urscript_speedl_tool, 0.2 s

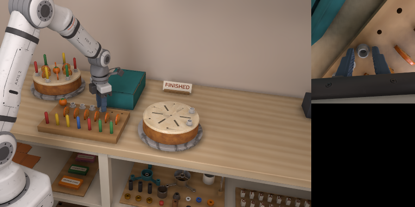R -200 705 1129, -1 100 -1, 55 0 -83, 32. Base. Camera 752, 2 52 86, 100 -4 0

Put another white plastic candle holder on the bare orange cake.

speedl(in_tool([0.002, 0.001, 0.008, 0.00, 0.00, 0.00]), a=5)
rq_move(181)
set_base([0.000, 0.000, 0.00])
